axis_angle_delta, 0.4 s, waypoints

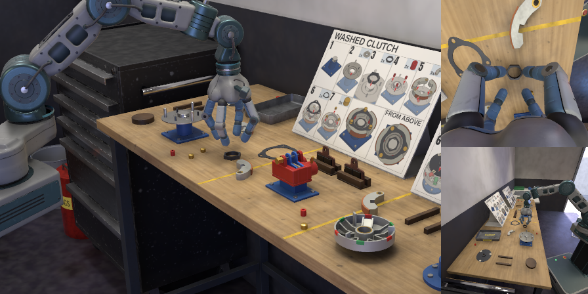R 566 -275 62, 0 0 -100, -19 98 0, 52, tips 0 -36 158, 36 0 158, 0 35 158, -36 0 158. Base. Camera -811 -1213 654, 76 54 -35, 56 -83 -5

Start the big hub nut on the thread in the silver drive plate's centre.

position: 0.0 -0.1 -4.3; gripper: 5.2; thumb: 0.0 0.0 0.0; index: 0.0 0.0 0.0; middle: 0.0 0.0 0.0; ring: 0.0 0.0 0.0
base: 0.0 0.0 0.0
